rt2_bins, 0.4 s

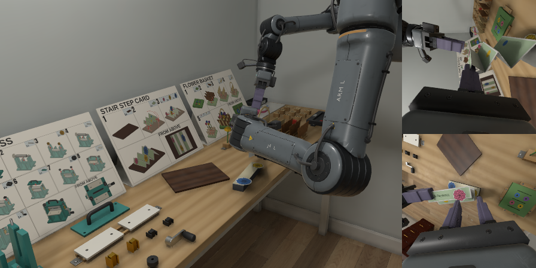R 456 -105 1044, 5 35 -94, 51 -81 -27, 37. L 428 12 1034, 49 -85 -18, 9 25 -96, 0. Base. Camera -124 979 1396, 57 -74 -35, -80 -60 -3

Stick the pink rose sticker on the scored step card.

0 142 135 160 187 160 127 234 150 146 163 113 139 102 255 128 128 128
